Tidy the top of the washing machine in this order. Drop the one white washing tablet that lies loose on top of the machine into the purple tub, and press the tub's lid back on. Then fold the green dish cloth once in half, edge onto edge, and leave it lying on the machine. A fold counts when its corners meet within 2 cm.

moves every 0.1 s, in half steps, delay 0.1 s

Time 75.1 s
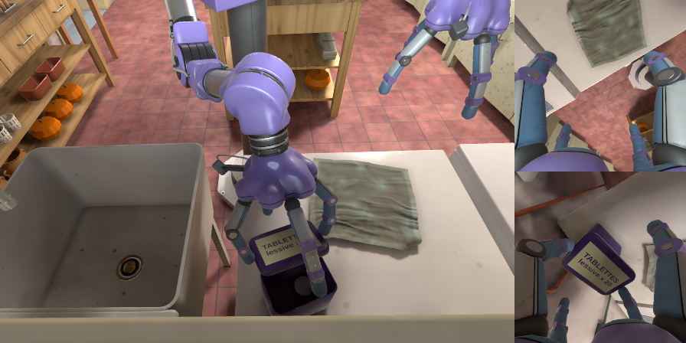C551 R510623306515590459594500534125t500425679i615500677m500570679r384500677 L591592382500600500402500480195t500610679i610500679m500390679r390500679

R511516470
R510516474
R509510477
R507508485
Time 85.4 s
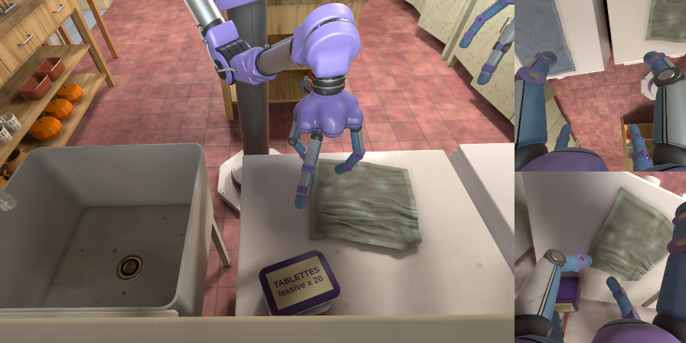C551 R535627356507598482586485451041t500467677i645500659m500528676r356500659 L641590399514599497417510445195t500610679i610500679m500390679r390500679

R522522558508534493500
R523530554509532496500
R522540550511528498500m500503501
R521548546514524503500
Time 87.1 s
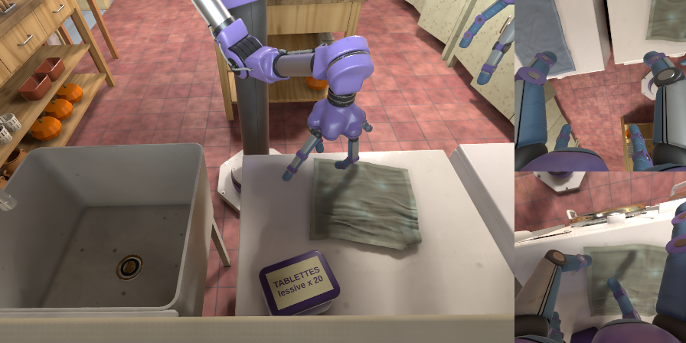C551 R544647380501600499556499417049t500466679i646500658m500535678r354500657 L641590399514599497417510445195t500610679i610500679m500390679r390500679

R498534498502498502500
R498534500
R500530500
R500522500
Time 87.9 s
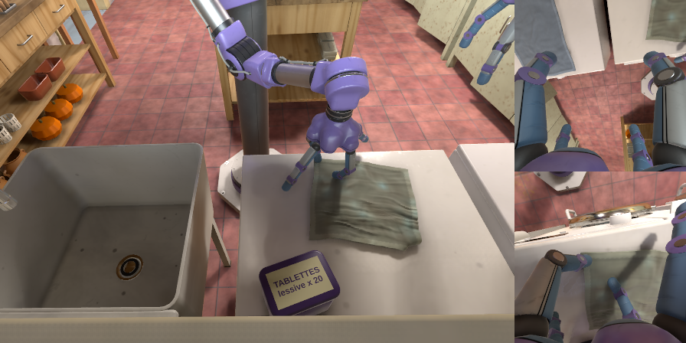C551 R544657380500600500557500418049t500466679i646500658m500535678r354500657 L641590399514599497417510445195t500610679i610500679m500390679r390500679

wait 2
R500502500
R500504500
R500508500
R500508500
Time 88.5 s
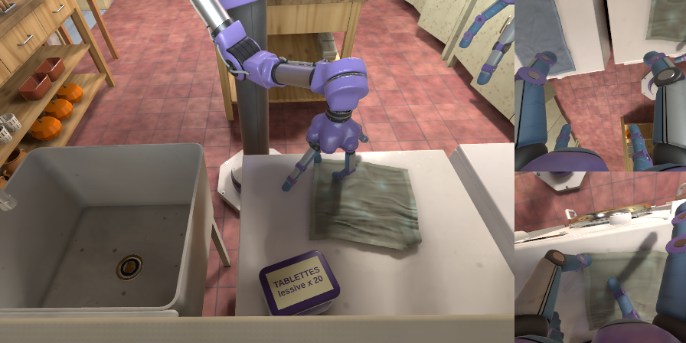C551 R544657380500600500557500418049t500466679i646500658m500535678r354500657 L641590399514599497417510445195t500610679i610500679m500390679r390500679

R500510500t500505500m500496500
hold
R500508500
Rt500504501m500496501
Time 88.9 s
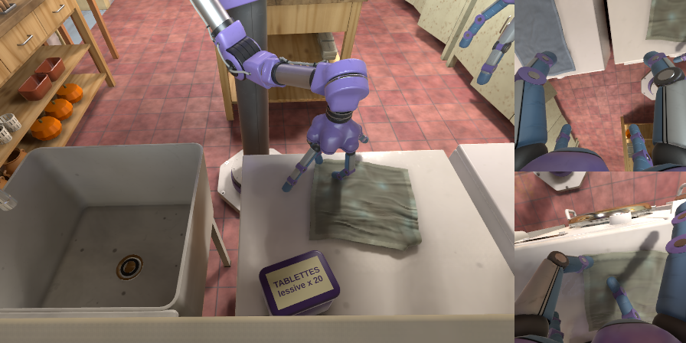C551 R544658380500600500557500418042t500470678i646500658m500532678r354500657 L641590399514599497417510445195t500610679i610500679m500390679r390500679

R498506502m500496501
Rt500504500m500496500
Rt500505500m500495500
Rm500495500
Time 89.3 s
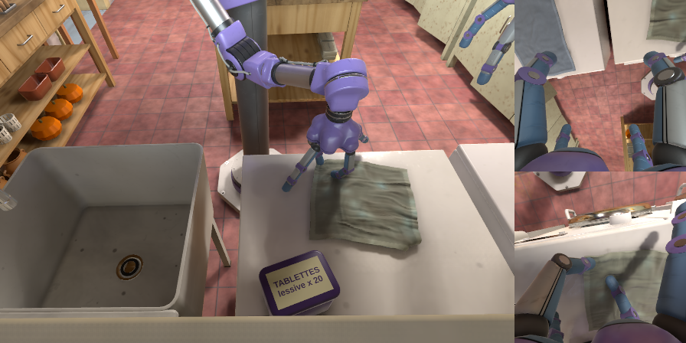C551 R544658380500600500557500418034t500475678i646500658m500528679r354500657 L641590399514599497417510445195t500610679i610500679m500390679r390500679

Rt500504500m500495500
Rt500504501m500495500
Rt500504501m500495500
Rt500504500m500495500
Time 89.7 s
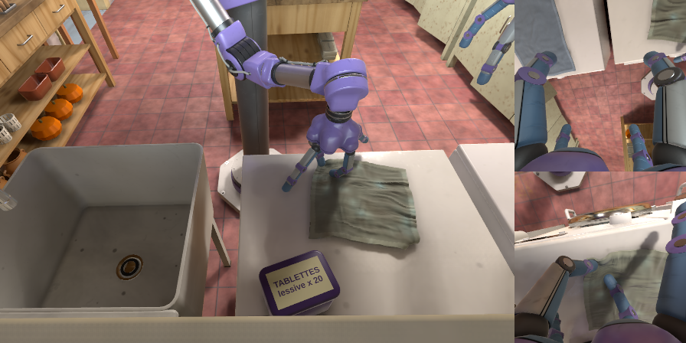C551 R544658380500600500557499418022t500481679i646500658m500523679r354500657 L641590399514599497417510445195t500610679i610500679m500390679r390500679

R500508500t500505500m500495500
Rt500504500m500495500
Rt500504501m500495500
Rt500504501m500495500
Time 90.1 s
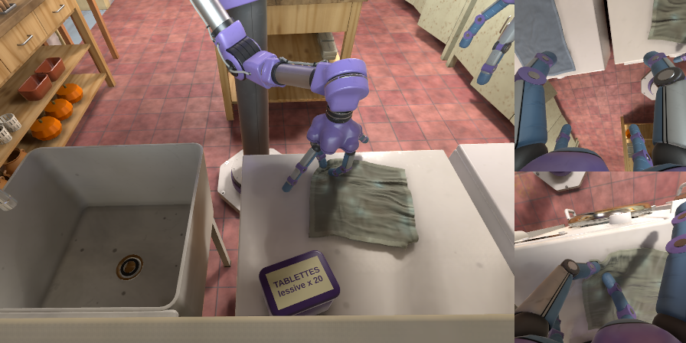C551 R544658380500600500557499418011t500487678i646500658m500518679r354500657 L641590399514599497417510445195t500610679i610500679m500390679r390500679

Rt500504500m500495500
Rt500505500m500494500
Rt500505500m500494500
Rt500505500m500500499
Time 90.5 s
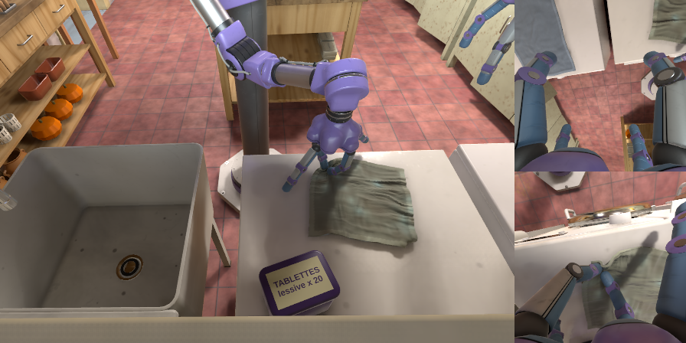C551 R544657380500600499557499418002t500492679i646500658m500513680r354500657 L641590399514599497417510445195t500610679i610500679m500390679r390500679

Rt500505501m500498499
R498508502t500510494i497500502m500483491r503500503
Rt500518487i494500505m500470481r507500506
Rt500524480i492500506m500461471r507500506
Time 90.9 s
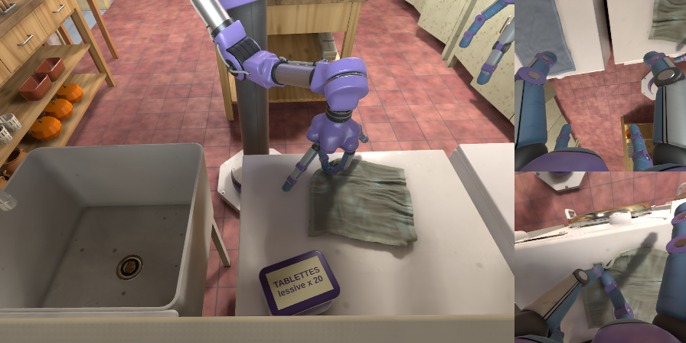C551 R544657380500600500557499418000t500497679i644500659m500511679r355500658 L641590399514599497417510445195t500610679i610500679m500390679r390500679

Rt500523482i492500506r508500506
Rt500522484i492500506r508500506
R500508502i492500506r508500506
Ri492500505r508500505
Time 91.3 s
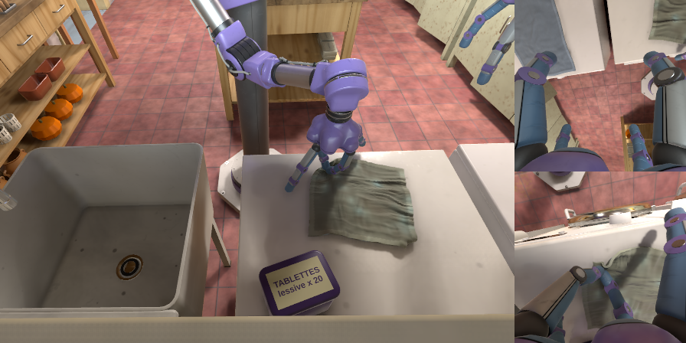C551 R544658380500600499557499418000t500497677i635500666m500510679r364500666 L641590399514599497417510445195t500610679i610500679m500390679r390500679

Ri492500505r508500505
Ri492500505r508500505
Ri492500505r508500505
R500500500500500500500i491500505r508500505
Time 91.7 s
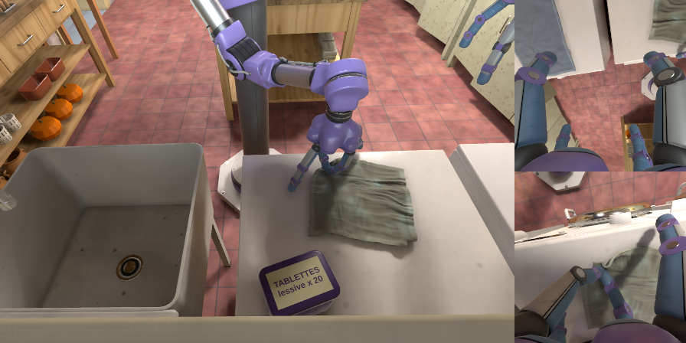C551 R544658380500600499557499418000t500497677i626500672m500510679r374500672 L641590399514599497417510445195t500610679i610500679m500390679r390500679

R497496503r506500503
R492494507502502500500
R487488512i497500501
Ri497500501r502500501
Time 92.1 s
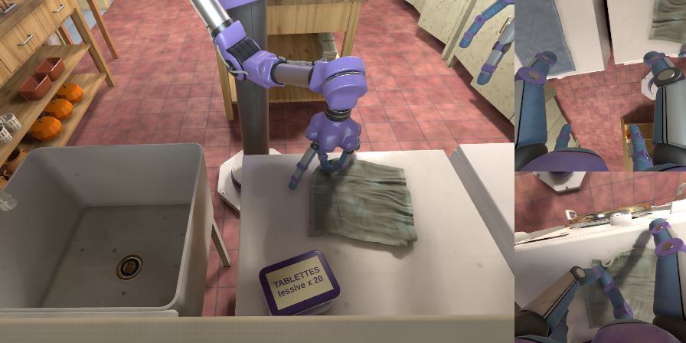C551 R543657381500600500556500417000t500497677i618500676m500510679r381500676 L641590399514599497417510445195t500610679i610500679m500390679r390500679

R497496503r503500501
hold
hold
R500498498t500517487i503500499m500469477r497500499
Rt500496497i515500492m500493491r486500492
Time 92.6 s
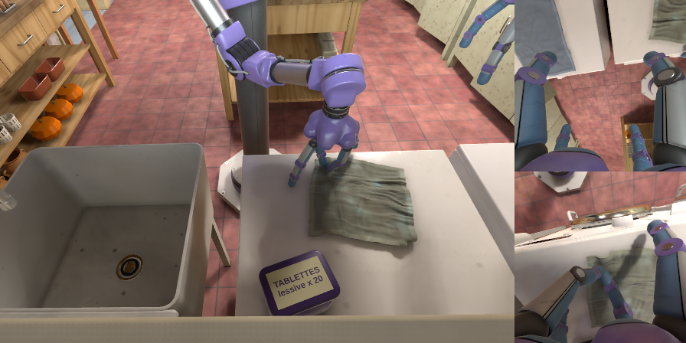C551 R543656381500600500556500417000t500497677i616500677m500510679r384500677 L641590399514599497417510445195t500610679i610500679m500390679r390500679

R503496495t500471502i524500486m500524501r483500490
R506494493t500464502i522500486m500532502r480500487
R506494493t500474502i516500489m500532504r481500486
R504496493t500484500i510500492r486500489
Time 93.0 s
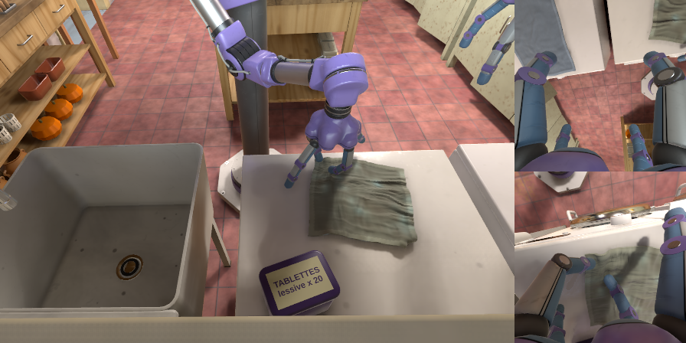C551 R543655380500600500556500417042t500468679i638500664m500530679r365500666 L641590399514599497417510445195t500610679i610500679m500390679r390500679

R504496493r492500494
R504494493r496500497
R504494493
R504494493
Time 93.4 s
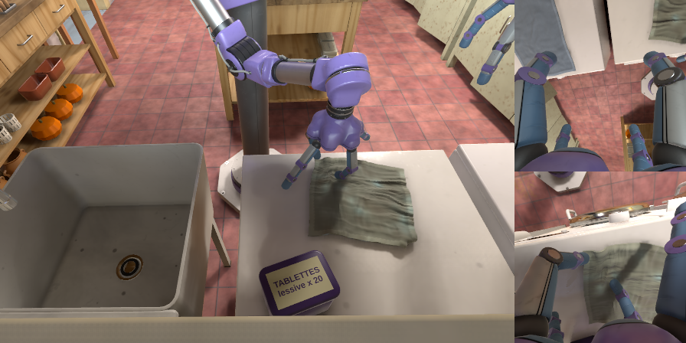C551 R544654379500600500556500417063t500459679i646500658m500542679r354500657 L641590399514599497417510445195t500610679i610500679m500390679r390500679

R505496495
R505498497
R502500498
hold
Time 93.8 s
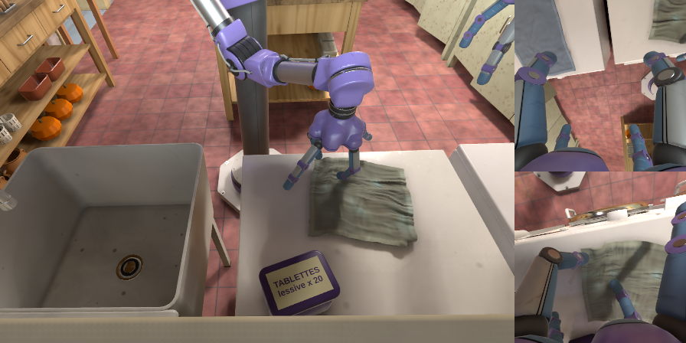C551 R545653378500600500556500417064t500458679i646500658m500542679r354500657 L641590399514599497417510445195t500610679i610500679m500390679r390500679

R500502500
hold
R500502500
R500502500
R500504500
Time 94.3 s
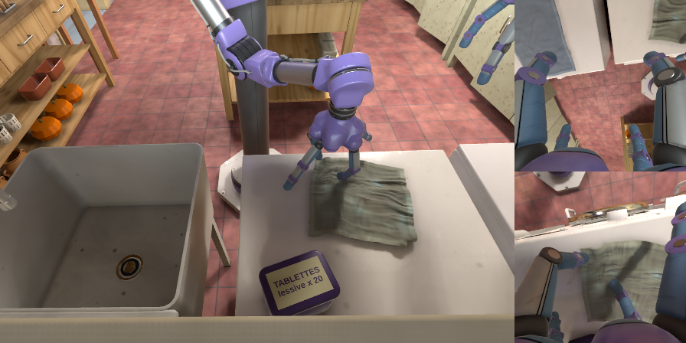C551 R545653378500600500556500417064t500458679i646500658m500542679r354500657 L641590399514599497417510445195t500610679i610500679m500390679r390500679

R500506500
R500510500
R500514500
R500514500
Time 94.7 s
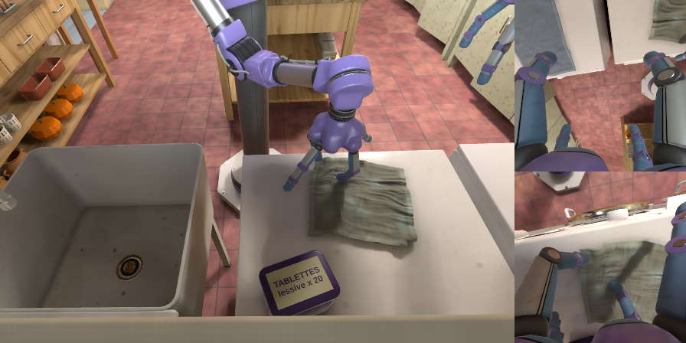C551 R545655378500600500556500417064t500458679i646500658m500542679r354500657 L641590399514599497417510445195t500610679i610500679m500390679r390500679

R500510500
hold
R500502500
hold
hold
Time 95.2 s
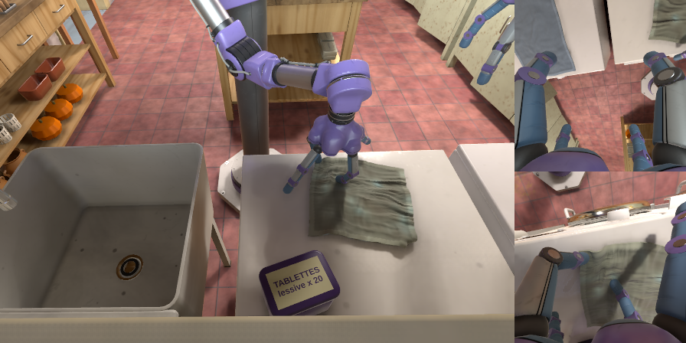C551 R545657378500600500556500417064t500459679i646500658m500542679r354500657 L641590399514599497417510445195t500610679i610500679m500390679r390500679

hold
R500502500
R500504500
R500506500
R500508500
R500508500t500505500m500495500
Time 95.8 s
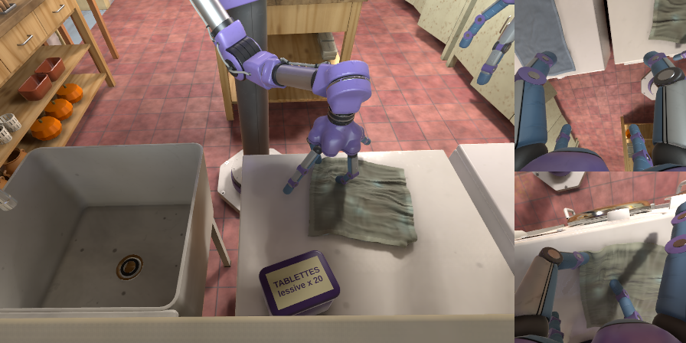C551 R545657378500600500556500417063t500459679i646500658m500542679r354500657 L641590399514599497417510445195t500610679i610500679m500390679r390500679

R498508500t500504500
Rt500504500
Rt500504500m500495500
Rm500495500
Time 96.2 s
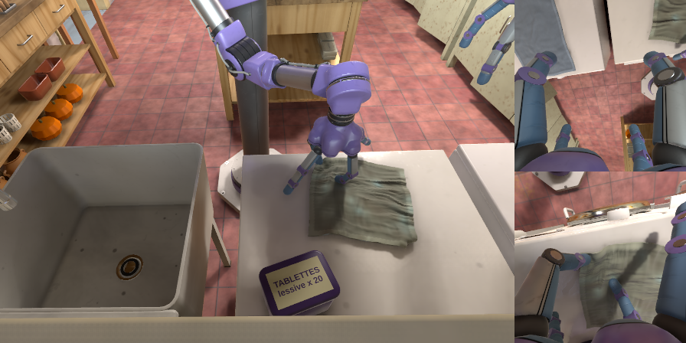C551 R545658377500600500556500417055t500463678i646500658m500538679r354500657 L641590399514599497417510445195t500610679i610500679m500390679r390500679

Rt500504500
Rt500504500m500495500
Rm500496500
Rt500503501m500496501
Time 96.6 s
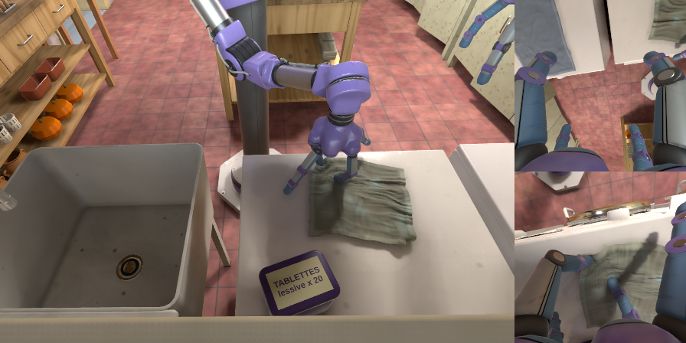C551 R545658377500600500556500417046t500467678i646500658m500533679r354500657 L641590399514599497417510445195t500610679i610500679m500390679r390500679

Rt500503501m500496500
Rt500503501m500496500
Rt500504500m500495500
Rt500504500m500495500
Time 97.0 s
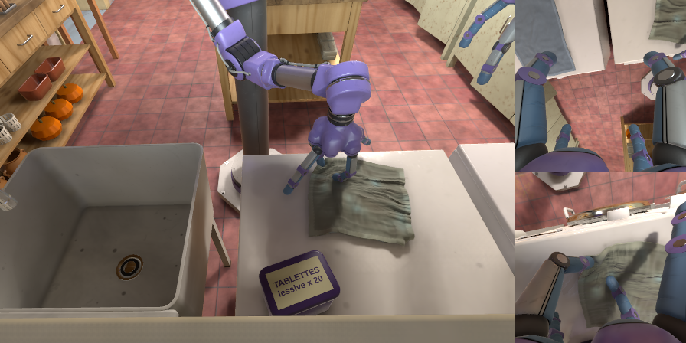C551 R545658377500600500556500417038t500472679i646500658m500529679r354500657 L641590399514599497417510445195t500610679i610500679m500390679r390500679

Rt500504500m500495500
R500506502t500504500m500495500
Rt500504500m500495500
Rt500503501m500495500
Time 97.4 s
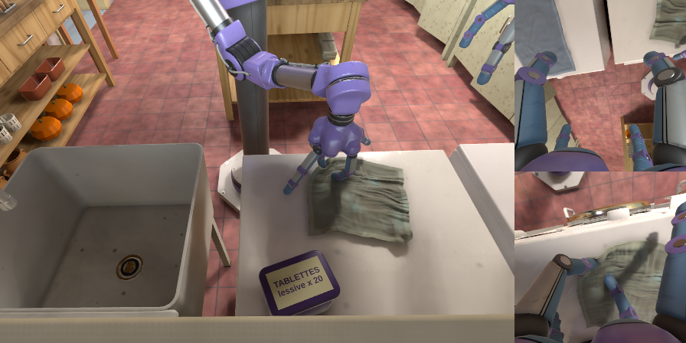C551 R545658377500600500556500417027t500477678i646500658m500524679r354500657 L641590399514599497417510445195t500610679i610500679m500390679r390500679

Rt500503501m500495500
R498508500t500504500m500495500
Rt500504500m500495500
Rt500504500m500495500
